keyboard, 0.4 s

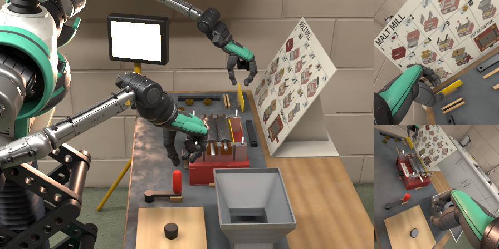R -7 655 1030, 0 100 0, 80 0 60, 18, tips 15 31 124, 23 63 125, 6 64 125, -10 40 66, -21 39 60. L 170 763 1652, 0 100 0, -100 0 -4, 22, tips 15 -28 125, 23 -66 125, 6 -65 125, -10 -41 66, -21 -39 59. Base. Camera 858, 0 49 87, 100 0 0

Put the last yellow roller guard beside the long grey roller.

L> d1 f6 w3
